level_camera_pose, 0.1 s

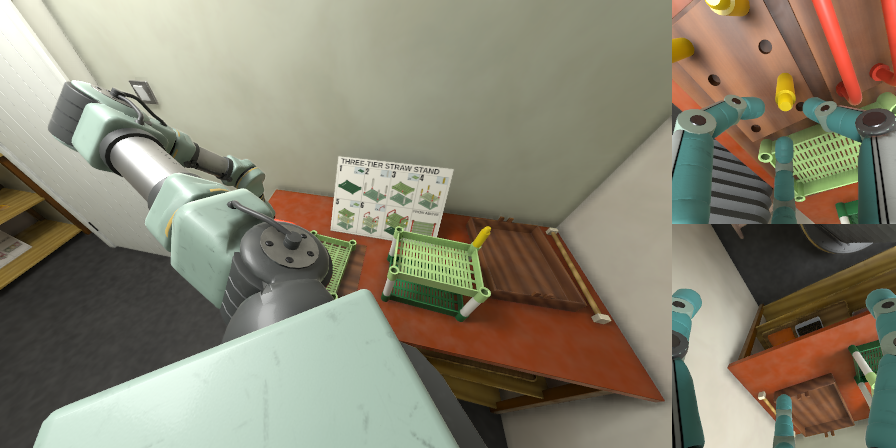R 430 378 -56, 0 100 0, -38 0 92, 142, tips 0 -82 147, 71 41 147, -71 41 147. L -236 574 501, 0 100 0, 26 0 97, 39, tips 0 28 146, 24 -14 146, -24 -13 146. Base. Head 67 46. Camera 699, 0 72 70, 100 0 0
R608594236500600500462500592142t500500500i500500500m500500500 L441644375500600500526500597039t500500500i500500500m500500500 B500500500 E500500

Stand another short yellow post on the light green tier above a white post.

R607594236 Lt500499499i501500499 E499500
